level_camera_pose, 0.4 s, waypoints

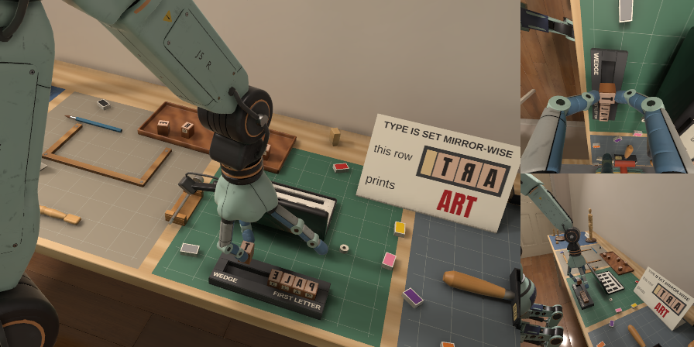R 30 609 543, 14 99 -4, 69 -7 72, 85, tips 0 -20 146, 16 11 147, -98 56 127. Base. Camera 694, 5 64 76, 100 -7 0
R507652386514599496569493572085t500500500i500500500m500500500 B500500500

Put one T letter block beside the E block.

R507655386515599496571492570071t500508497i492488495
